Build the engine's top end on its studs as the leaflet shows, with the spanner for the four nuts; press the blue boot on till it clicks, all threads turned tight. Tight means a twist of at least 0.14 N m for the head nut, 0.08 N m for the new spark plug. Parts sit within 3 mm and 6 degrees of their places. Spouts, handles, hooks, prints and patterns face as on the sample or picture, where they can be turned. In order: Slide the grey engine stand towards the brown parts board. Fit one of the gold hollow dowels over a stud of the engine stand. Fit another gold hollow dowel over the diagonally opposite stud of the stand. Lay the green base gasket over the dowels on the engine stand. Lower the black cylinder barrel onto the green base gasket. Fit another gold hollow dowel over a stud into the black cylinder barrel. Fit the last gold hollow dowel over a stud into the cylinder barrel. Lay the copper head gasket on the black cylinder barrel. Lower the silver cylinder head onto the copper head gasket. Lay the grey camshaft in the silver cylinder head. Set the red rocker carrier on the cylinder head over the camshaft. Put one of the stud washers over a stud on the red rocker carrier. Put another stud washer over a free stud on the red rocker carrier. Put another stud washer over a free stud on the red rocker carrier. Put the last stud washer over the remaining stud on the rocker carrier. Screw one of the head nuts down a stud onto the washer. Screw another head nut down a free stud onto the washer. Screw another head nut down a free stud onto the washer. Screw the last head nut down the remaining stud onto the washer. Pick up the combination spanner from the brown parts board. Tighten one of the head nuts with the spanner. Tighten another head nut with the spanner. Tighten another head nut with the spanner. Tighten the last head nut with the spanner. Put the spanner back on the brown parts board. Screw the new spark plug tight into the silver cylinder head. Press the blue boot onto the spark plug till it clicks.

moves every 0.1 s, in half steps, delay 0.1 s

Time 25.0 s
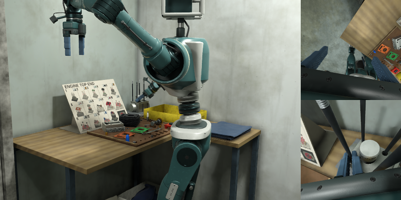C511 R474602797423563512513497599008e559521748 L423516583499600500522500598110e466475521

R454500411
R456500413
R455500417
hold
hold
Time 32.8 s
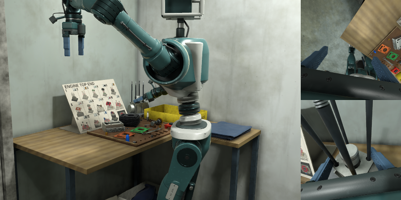C511 R473602801411540522524500597089e555525748 L423516582500600500522500598110e466476521

R466496450500468502500
R459496442500466502500
R452494435502464502500
R449494428502464502500
R448492422499464504500
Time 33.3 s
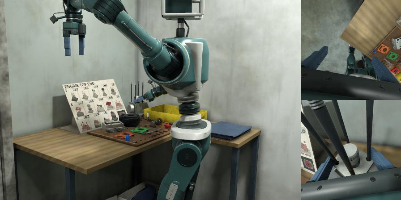C511 R472602799409540511511499599088e553526749 L423516583499600500522500598110e466476522

R452492423499468504500
R459492430499474504500
hold
hold
hold
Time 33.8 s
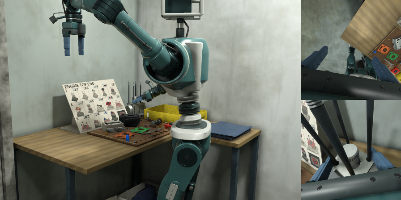C511 R468602795409540502502500600088e550527749 L423516583500600500522500598110e466476521

hold
R474490453499486504500
R474490449499484504500
R473490445499482504500
R473490445499480504500
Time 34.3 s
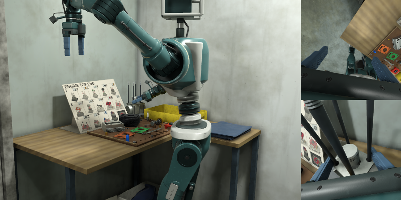C511 R468602794409541500500500600088e550527749 L423516583500600500522500598110e466476521

R475490447
hold
hold
hold
R482492464499490504500
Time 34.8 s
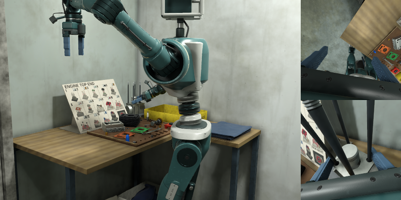C511 R467602791409541497497500600088e550527749 L423516582500600500522500598110e466476521

R486492475499492504500
R491496484500496502500
R495498491500498502500
R498498498500500500500
R500500502
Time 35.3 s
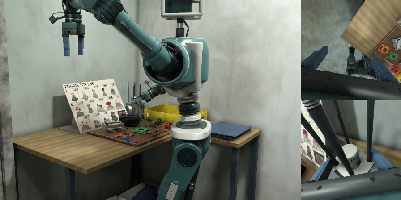C511 R467602791409541497496500600088e549527749 L423516581500600500522500598110e466476521

R499500504
hold
hold
R500502502
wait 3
R502500502500500500512
R503500505
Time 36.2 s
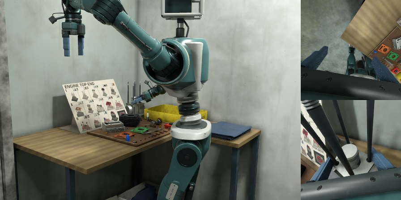C511 R467602791409541497496500600088e549528749 L423516581500600500522500598110e466476521

R504500503
R506500499
R514496498
R527492498
R535488500500500498500
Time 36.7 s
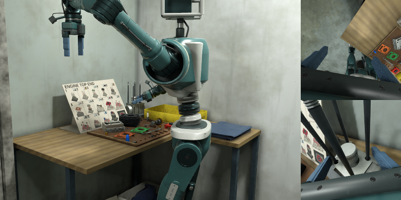C511 R469602792409541497496500600100e550527749 L422516581500600500522500598110e466476521

R540484501501500494500
R547478498500500490500
R553476497500500488500
R545480498500500490500
R531486499501500492500
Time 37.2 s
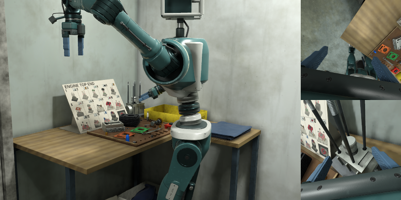C511 R481597792412547497496500600100e562522746 L422516581500600500522500598110e466476521

R514494500501500496500
hold
hold
hold
hold
R498500498
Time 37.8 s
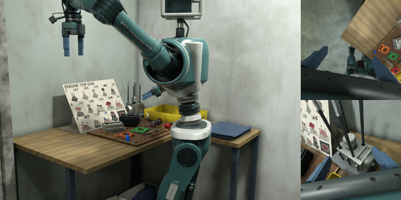C511 R485596792413550497497499600100e567521745 L423516581500600500522500598110e466476521

hold
hold
hold
R503490492499498496460
R509480481500496490460
R520482465500490474460
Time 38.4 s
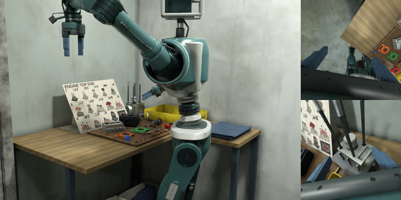C511 R485594790414552496496500600094e569519744 L422516582500600500522500598110e466476521

R527490448503486458460
R526500442507482446460
R520510443508478441460
R513518447510478439468
R508522451512478439500
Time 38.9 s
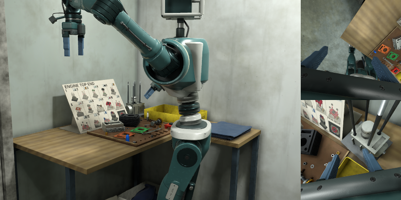C511 R491594776445583489480500598049e569506743 L423516581500600500522500598110e466476521

R503524456514478440500
R498526463518478440500
R493528470522478441500
R490526476524480443500
R489526482526480444500
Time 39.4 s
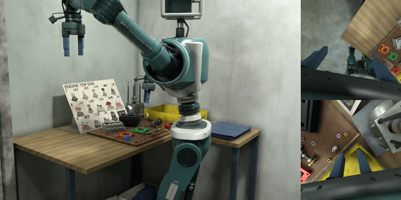C511 R491601765499600499460500592030e556517748 L423516581500600500522500598110e466476521

R486526487528480444500
R480530488532480445500e409626488
R475532490533478447500e402604477
R475534494530478452500
R479538494527482458500
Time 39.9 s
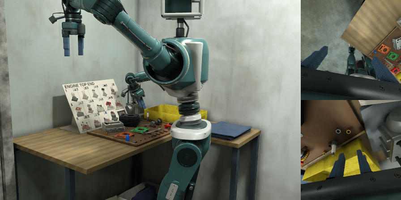C511 R487608762540588526446500584030e539544746 L422516581500600500522500598110e466475521

R484534497521488471500e437528479
R492528501513492484500e461506489
R497516504
hold
hold
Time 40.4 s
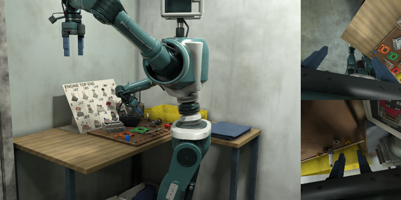C511 R483616761555571544438500578030e524553740 L423516581500600500522500598110e466475521

hold
R500508500500500500488
R502518498e494500499
R502524498e494500499
R500522500e492500499
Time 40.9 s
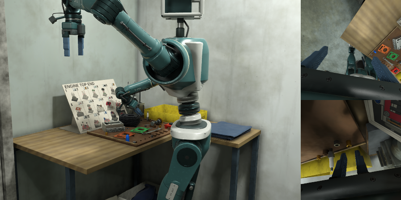C511 R483619761555571544438500578018e524553740 L422516581500600500522500598110e466476521

R500522500
R500520500
R500512500
hold
hold
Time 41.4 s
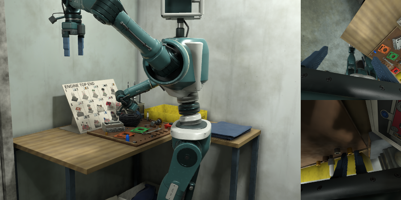C511 R483623761555571544438500578018e522554740 L423516581500600500522500598110e466476521

R500500500
hold
R500500500500500500482
hold
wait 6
R500494500
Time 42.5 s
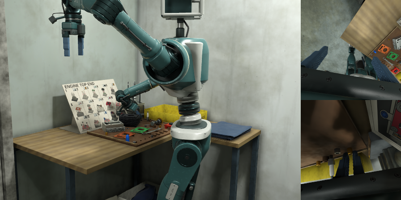C511 R483623761555571544438500578011e522554740 L423516581500600500522500598110e466476521

R500484500
R500470500
R500456502
R499442504500496500500
R497426506500492500500e513460518
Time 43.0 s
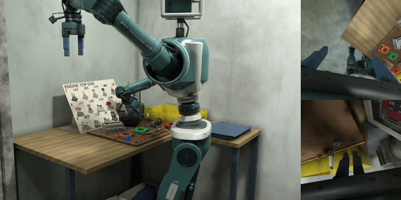C511 R483616761555571544437500578011e524551741 L423516581500600500522500598110e466476521

R495412507500488500500e513450520
R492402511500484498500e513444520
R489398516500482498500e515438519
R486398522500480500500e513430517
R485398528500480500500e508426514
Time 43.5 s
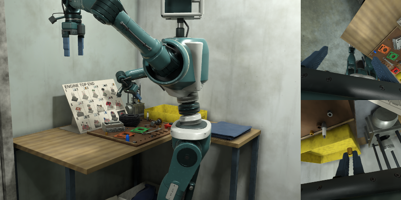C511 R481588765547571553425499567011e528534747 L422516581500600500522500598110e466475521

R482402531500480500500e509436510
R477404539500480500500e507454505
R472408546500480500500e504466503
R469424551500484500500e494476501
R469444553500488500500e487484496
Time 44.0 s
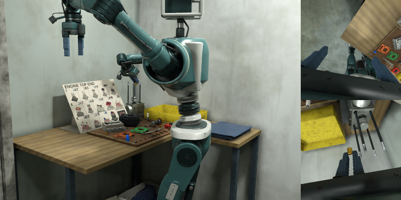C511 R474563776537571560415500552011e530521749 L423516581500600500522500598110e466476521

R474472544500490500500e489490496
R485502528
R494514513502498500500
hold
hold
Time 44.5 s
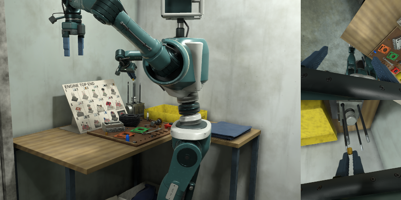C511 R471561783534571562413500549011e528521748 L423516581500600500522500598110e466476521

hold
R500508500
R502516502
R502516502
R502514500
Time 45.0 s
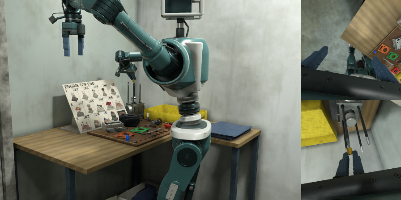C511 R471563783534571562413500549011e528521748 L422516581500600500522500598110e466476521

R500514500
R500512500
hold
hold
R500502500
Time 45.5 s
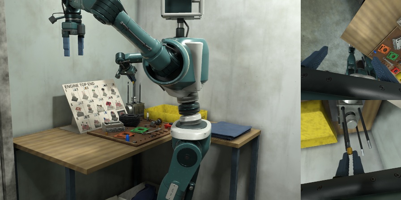C511 R471566783534571562413500549011e528522748 L423516581500600500522500598110e466476521

hold
R500504500
R500514500
R500528500
R500542500
R500552500
R500556500
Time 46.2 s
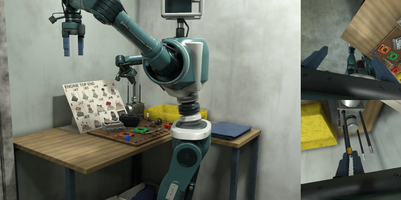C511 R471572783534571562413499549011e527524748 L423516581500600500522500598110e466476521

R500558502
R500558502
R500558500
R500556500
R500566502
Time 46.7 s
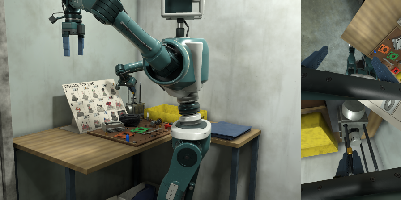C511 R471585783534570562413499549011e525527747 L423516581500600501522500598110e466476521

R500570502
R500566500498500502500
R500552502
R500534500
R500530500
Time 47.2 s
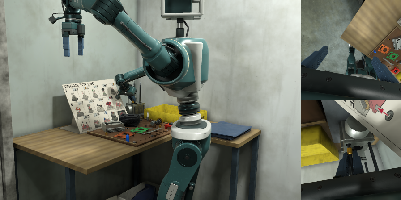C511 R471599783534571562413499549011e522532746 L422516581500600500522500598110e466476521

R500532502498498500500
R500530502
R500528502
hold
hold
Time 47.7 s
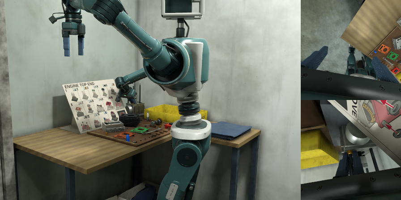C511 R471603783534570563413499549011e520534745 L423516581499600501522499598110e466476521

hold
R500518500498500502519
R500512500
R500506502
R502498502498500500500
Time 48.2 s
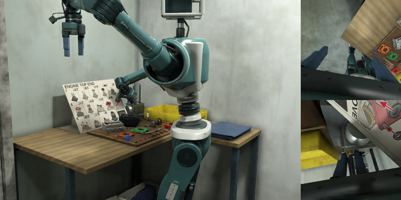C511 R470603783534570563413498549028e520534746 L423516581500600501522500598110e466476521

R502488502500500500500
R500474502
R500454500500500500500
R500436500
R498422500
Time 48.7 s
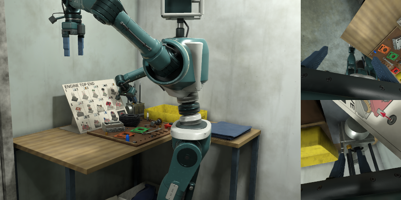C511 R471596783534570563413498549030e523531747 L423516581500600500522500598110e466476521

R500412500
R500410500
R500410500
R500410500
R503412496500500500500
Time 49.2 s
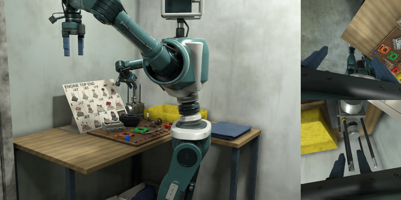C511 R471573783534570563413498549030e527524748 L423516581500600500522500598110e466476521

R518432469493492503500
R537458437485484507500
R551490415472474511500
R553520406461464514500
R551536405455460513500
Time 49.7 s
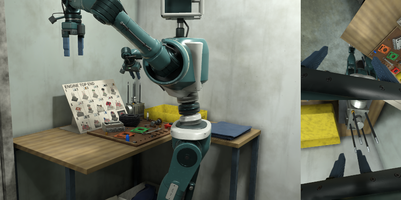C511 R479561769520581556406499535030e546521749 L423516581500600500522500598110e466476521

R546542410452458510500
R543544416450458508500
R541544418451458504500e579506479 Le500500500
R540544422449456499500
R539546426450456495500
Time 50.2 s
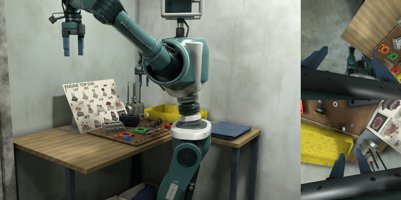C511 R490570748500597525400499501030e565521746 L423516581500600500522500598110e466476521

R541548428451458492500
R542550430453458488500
R544552434454458484500
R543554436455456480500
R543558440457458478500
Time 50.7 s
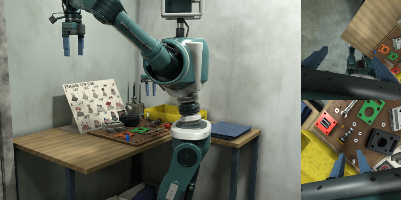C511 R503585728510597478410500457030e571521744 L423516581500600500522500598110e466476521

R542566442460458475500
R541576448464458472500
R538582456467460470500
R530578469474468475500
R521570481483476481500
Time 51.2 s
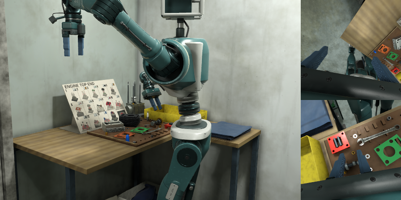C511 R513605714546578458433500426030e550525749 L422516581500600500522500598110e466476521

R512556490492484488500
R505542495495492495500
R502522498
R500508500500500500500
hold
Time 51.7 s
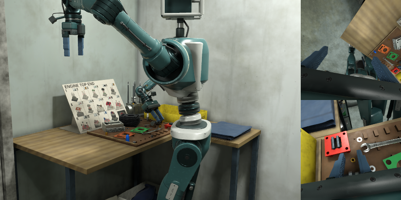C511 R516616712556571458440499420030e542529749 L422516581500600500522500598110e466476521

hold
hold
hold
R500498502
hold
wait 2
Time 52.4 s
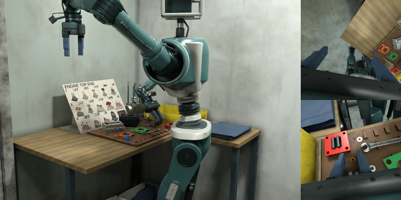C511 R516616712556571458440500420030e542529749 L423516581500600500522500598110e466476521

R500508500500500500490
R500518498e486504500
R500524498e482506499
R500524500e482506499
R502522500
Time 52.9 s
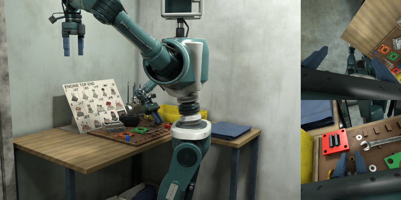C511 R516620712556571458440500420020e538530749 L422516581500600500522500598110e466476521

R500518502
R500512500
hold
hold
hold
R500498500500498500480
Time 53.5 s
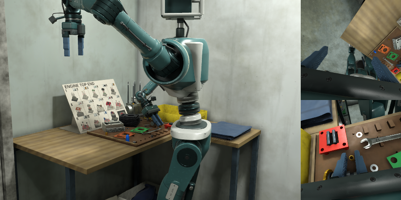C511 R516623712556571458440500420020e537531749 L423516581500600500522500598110e466476521

hold
R500500500500500500500
hold
hold
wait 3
R500494500
